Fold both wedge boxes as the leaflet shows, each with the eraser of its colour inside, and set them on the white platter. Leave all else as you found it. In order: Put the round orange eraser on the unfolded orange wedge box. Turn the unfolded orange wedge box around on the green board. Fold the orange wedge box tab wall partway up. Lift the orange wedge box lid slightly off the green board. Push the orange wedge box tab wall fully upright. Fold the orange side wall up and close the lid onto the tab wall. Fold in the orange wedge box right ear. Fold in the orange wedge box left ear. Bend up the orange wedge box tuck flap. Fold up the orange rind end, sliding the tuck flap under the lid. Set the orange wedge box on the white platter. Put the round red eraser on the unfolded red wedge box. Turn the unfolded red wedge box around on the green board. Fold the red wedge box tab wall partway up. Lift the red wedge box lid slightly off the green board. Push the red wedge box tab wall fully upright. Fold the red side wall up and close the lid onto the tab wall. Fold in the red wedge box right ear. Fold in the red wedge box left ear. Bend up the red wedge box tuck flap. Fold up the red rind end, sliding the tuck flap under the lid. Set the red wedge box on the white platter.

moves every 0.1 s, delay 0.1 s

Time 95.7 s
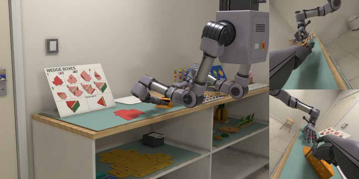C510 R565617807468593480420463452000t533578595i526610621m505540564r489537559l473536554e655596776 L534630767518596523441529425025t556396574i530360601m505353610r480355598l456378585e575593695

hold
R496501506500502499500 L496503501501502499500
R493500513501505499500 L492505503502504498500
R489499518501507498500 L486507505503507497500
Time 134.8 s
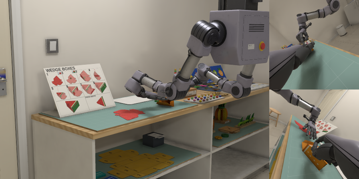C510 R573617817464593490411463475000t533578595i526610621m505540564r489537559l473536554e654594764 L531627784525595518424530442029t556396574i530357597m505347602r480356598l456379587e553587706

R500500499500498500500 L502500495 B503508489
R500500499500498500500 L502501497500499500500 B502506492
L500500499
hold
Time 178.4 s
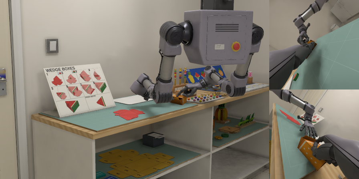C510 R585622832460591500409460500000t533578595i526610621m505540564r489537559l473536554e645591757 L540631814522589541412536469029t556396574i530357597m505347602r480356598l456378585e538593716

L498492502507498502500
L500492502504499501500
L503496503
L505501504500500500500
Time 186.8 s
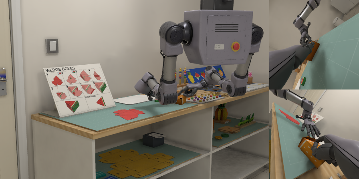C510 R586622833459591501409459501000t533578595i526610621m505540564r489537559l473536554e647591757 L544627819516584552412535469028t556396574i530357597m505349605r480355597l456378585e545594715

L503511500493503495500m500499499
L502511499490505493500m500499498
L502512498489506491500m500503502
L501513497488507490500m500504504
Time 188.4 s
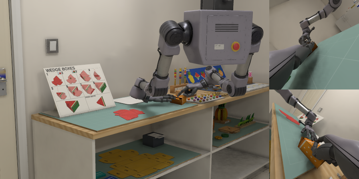C510 R586622833459591501409459501000t533578595i526610622m505540564r489537559l473536554e647591757 L547635818543587525418549470030t556396574i530357597m505346598r480354596l456378585e534587728

Ri498481504 L507499490501486506500i500499500m500503505
L508500491501486506500m500504505r500501501
L507501492501489506500i500500501m500504505r500501500
L506501494501491505500r500501499
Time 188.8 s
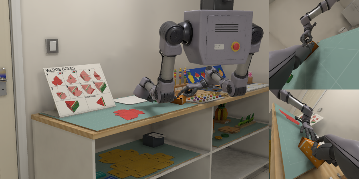C510 R586622833459591500409459501000t533578595i526610621m505540564r489537559l473536554e647591758 L549633815532588535422546457031t556396574i530356596m505345600r480356599l456378585e542593717

Li500500501r500500499
L503503497m500504506r500499497
Lr500498495
Li500501501m500505506r500497494
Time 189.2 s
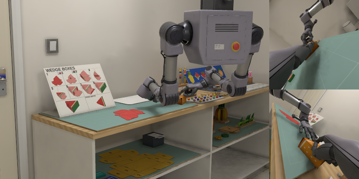C510 R586622833459591501409459501000t533578595i526610621m505540564r489537559l473536554e647591758 L550633815527588539425544452030t556396574i530356596m505345600r480358601l456378585e547594712

Li500501501r500496494
L501502498r500498499
L501500498r500501503
L501497498r500502503
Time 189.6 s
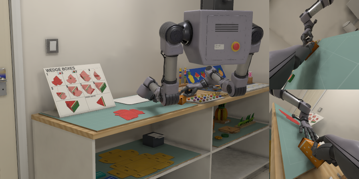C510 R586622833459591501409459501000t533578595i526610621m505540564r489537559l473536554e647591757 L550633815527588539424544452029t556396574i530359600m505346601r480354596l456378585e547594712

Ri498482505 L501495498498501502500i500498497m500505506r500501501
L499494499497503501500i500497496
L496492500496506501500i500497495
L493492500495508501500i500496495m500501501
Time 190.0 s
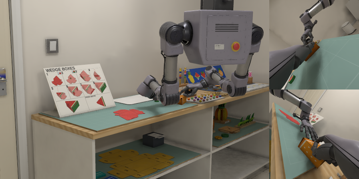C510 R587622833459591501409459501000t533578595i526611621m505540564r489537559l473536554e647591757 L550631814527589536423543452027t556396574i530360601m505349605r480355598l456378585e547594714

L489493499494510500500i500497496m500499498
Ri498480505 L487494498493511500500m500497496
L487496498494510500500i500497496m500497496
L491497498496507500500m500497497
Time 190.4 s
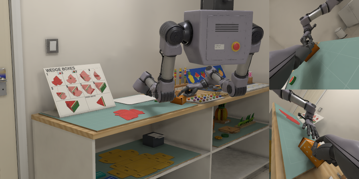C510 R587622833459591501409459501000t533578595i527611621m505540564r489537559l473536554e647591757 L546628814531592525417539460027t556396574i530359600m505349605r480355598l456378585e540591721

hold
hold
hold
hold
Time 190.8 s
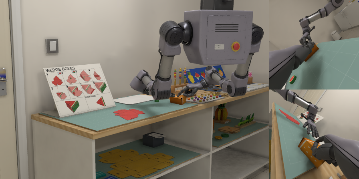C510 R587622833459591501409459501000t533578595i526610621m505540564r489537559l473536554e647591757 L544627814532593520415537464029t556396574i530359600m505346602r480355598l456378585e537589724

hold
hold
L500501497
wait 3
L500507495498502499500
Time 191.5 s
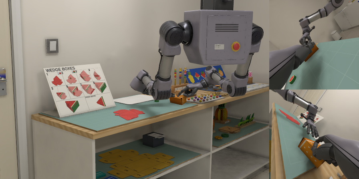C510 R587622833459591501409459501000t533578595i526610621m505540564r489537559l473536554e647591757 L544627813532593520415537464029t556396574i530359600m505346602r480355598l456378585e537589724

L501514491496504499500
L502517492496504499500
L505517496498503499500
L507515500499502499500
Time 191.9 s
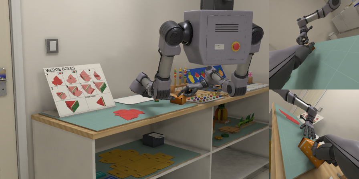C510 R587622833459591501409459501000t533578595i526610621m505540564r489537559l473536554e647591757 L544632811534593515414537466029t556396574i530359600m505346602r480355598l456378585e536589725

L509512502
Ri498480505 L508506504
L507501503
L507498504
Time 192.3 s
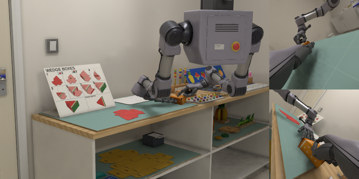C510 R586622833459591501409459501000t533578595i526610621m505540564r489537559l473536554e647591757 L547636812535593514413538467028t556396574i530359600m505347602r480355598l456378585e537588727

L508498505
L507499504
L504499502
Ri498481504 L499499498m500498497
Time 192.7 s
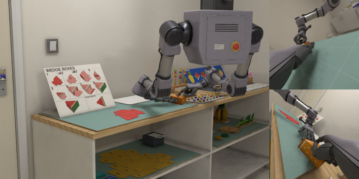C510 R586622833459591501409459501000t533578595i526609622m505540564r489537559l473536554e647591758 L548635813536592514413539468027t556396574i530359600m505349604r480355598l456378585e538587728

R502510497 L492499493
R501505497i498481504 L486498488m500497496
R501499498 L484497484m500499499
R501495499499499496500 L488491479
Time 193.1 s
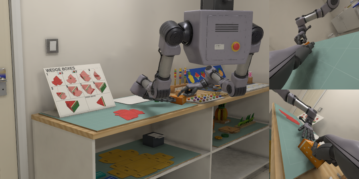C510 R586621833460591500409460501000t533578595i526608622m505540564r489537559l473536554e647591757 L544634810535593514413538467029t556396574i530359600m505346601r480355598l456378585e536588726

R500492501499499496500i499485504 L492485474499500501500m500501501
R495490503497500495500 L493480466
R488489504493501495500i499491502 L492476462499500501500
R482486506490502494500i500496501 L491474461
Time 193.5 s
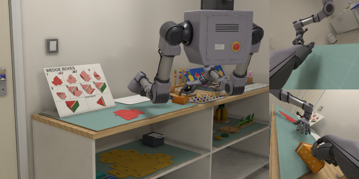C510 R585618834464593497407464502000t533578595i525593626m505540564r489537559l473536554e644590759 L541627798534593513413536467028t556396574i530359600m505347602r480355598l456378585e534593716

R479483508488503492500i501509498 L491474461499500501500
R478482509487503492500i501515497 L492476463
R478483508487503493500i501513497 L492477464
R483487506490502494500i501510497 L494481471
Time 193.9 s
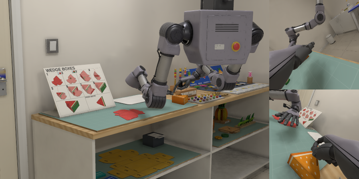C510 R577611836473594481404475511000t533578595i526601624m505540564r489537559l473536554e634584767 L537617782532594513412534466028t556396574i530359600m505347602r480355598l456378585e528596699

R488491504493502496500i501507497 L496487479499500500500
R494495502 L499494489
R499498501
Ri500501500
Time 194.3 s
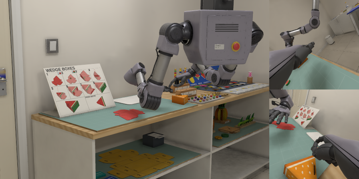C510 R573607837477594474403481515000t533578595i526610621m505540564r489537559l473536554e627578772 L536612775532594513412534466028t556396574i530359599m505347602r480355598l456378585e521595689

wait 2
L500500500
L500500501
L499499502
hold
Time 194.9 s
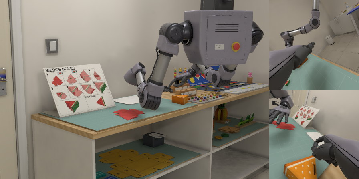C510 R573607837477594474403481515000t533578595i526610621m505540564r489537559l473536554e627578772 L536612775532594512412534466028t556396574i530358599m505347602r480355598l456378585e521595689

hold
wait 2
Rt500492510i500504498m500500505r500500501
Rt497464528i501511493m500508527r500500513l500498506
Rt489417528i502513490m500538547r499518543l500504531
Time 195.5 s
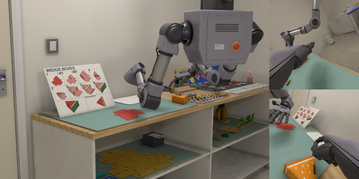C510 R573607837477594474403480515000t533574600i527612620m505540567r489537560l473536555e627578772 L536612775532594512412534466028t556396574i530358599m505347602r480355598l456378585e521595690

Rt484400506i502514489m500581539r496561553l493540550
Rt486425490i502513489m500577517r493589530l483585526
Rt491457480m500551496l482584496
Rm500520493r496537490
